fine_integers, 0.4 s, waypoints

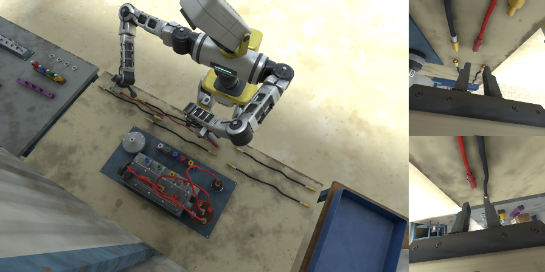R 244 -560 67, -2 -65 -76, 100 -3 0, 27. L 288 66 68, 8 66 -75, -99 11 0, 25. Base. Camera 716 200 1176, -35 -16 -92, -43 90 1
24371,-55953,6672,18420,17808,-6875,2706,28813,6552,6808,-16845,18877,6340,2481,0,0,0

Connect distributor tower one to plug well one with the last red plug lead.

24355,-55561,1420,18539,17708,-6909,2505,29653,6510,1488,-16435,19193,6123,2510,2,-2,-2
